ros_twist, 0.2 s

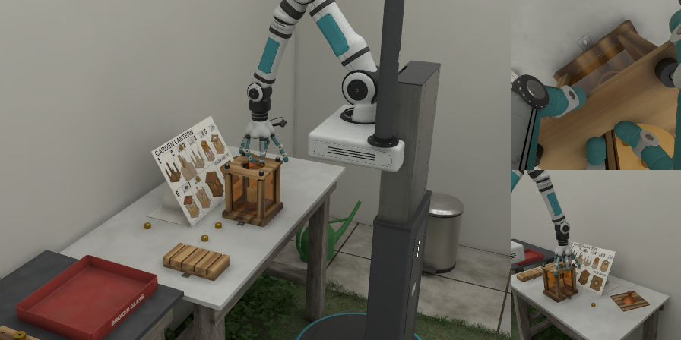R 444 -25 197, 0 1 -100, 0 100 1, 35, tips 0 -27 146, 91 -30 145, 15 20 146, -15 20 146, -89 -29 145. Base. Camera -481 1839 1073, 41 -82 -41, -89 -45 -1

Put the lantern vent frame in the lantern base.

twist: {linear: {x: 0.001, y: 0.000, z: -0.037}, angular: {x: 0.00, y: 0.00, z: 0.00}}
gripper: {position: 0.020}
thumb: {thumb_x: 0.000, thumb_y: 0.000, thumb_z: 0.000}
index: {index_x: 0.000, index_y: 0.000, index_z: 0.000}
middle: {middle_x: 0.000, middle_y: 0.000, middle_z: 0.000}
ring: {ring_x: 0.000, ring_y: 0.000, ring_z: 0.000}
little: {little_x: 0.000, little_y: 0.000, little_z: 0.000}
cmd_vel: {linear: {x: 0.000, y: 0.000}, angular: {z: 0.00}}
